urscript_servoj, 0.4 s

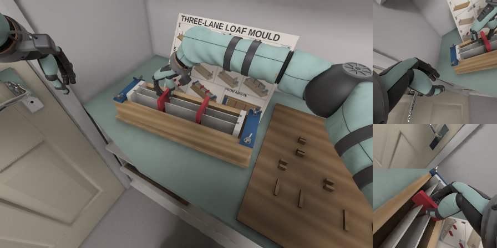R joints 98 29 -74 67 117 -62 5, 588 71 120, 0 2 -100, 39 92 1, 14, tips 13 25 105, 18 51 105, 3 51 105. L joints 116 92 -83 126 111 -94 99, 466 262 251, 0 0 -100, -99 -17 0, 22, tips 13 -22 105, 18 -56 105, 3 -57 105. Torso joints 214. Base. Head 0 40. Camera 162 1 473, 65 0 -76, 0 -100 0
servoj([1.7131, 0.5141, -1.2919, 1.1728, 2.0358, -1.0765, 0.0809]) # right
rq_move(212) # right
set_thumb([0.013, 0.025, 0.105]) # right
set_index([0.018, 0.051, 0.105]) # right
set_middle([0.003, 0.051, 0.105]) # right
servoj([2.0320, 1.6068, -1.4483, 2.2024, 1.9357, -1.6362, 1.7330]) # left
rq_move(186) # left
set_thumb([0.013, -0.022, 0.105]) # left
set_index([0.018, -0.056, 0.105]) # left
set_middle([0.003, -0.057, 0.105]) # left
set_torso([0.214])
set_base([0.000, 0.000, 0.0000])
set_head([0.0000, 0.6991])

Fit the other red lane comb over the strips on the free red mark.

servoj([1.7166, 0.5140, -1.2898, 1.1701, 2.0397, -1.0810, 0.0814]) # right
rq_move(184) # right
set_thumb([0.013, 0.022, 0.105]) # right
set_index([0.018, 0.056, 0.105]) # right
set_middle([0.003, 0.056, 0.105]) # right
set_middle([0.003, -0.056, 0.105]) # left
set_base([0.000, 0.000, 0.0005])
set_head([-0.0015, 0.6986])
